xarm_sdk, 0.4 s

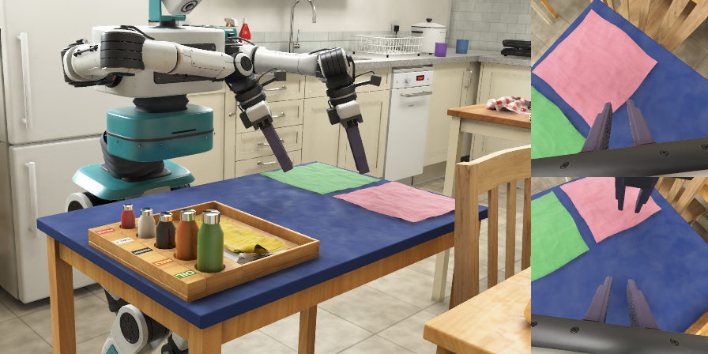R 449 60 105, 34 34 -87, 71 -71 0, 28. L 579 190 104, 23 23 -95, 71 -71 1, 27. Base. Camera 1446 -1079 480, -66 71 -26, 72 69 3
right.set_servo_cartesian([448.9, 59.9, 105.1, -179.9, -29.1, 45.0])
right.set_gripper_position(184)
left.set_servo_cartesian([578.8, 190.3, 104.4, 179.7, -19.0, 45.1])
left.set_gripper_position(181)
base.move(0.0, 0.0, 0.0)

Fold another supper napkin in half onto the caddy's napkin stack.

right.set_servo_cartesian([418.0, 100.2, 102.9, -180.0, -29.6, 54.7])
left.set_servo_cartesian([526.1, 253.4, 102.5, 180.0, -19.4, 54.6])
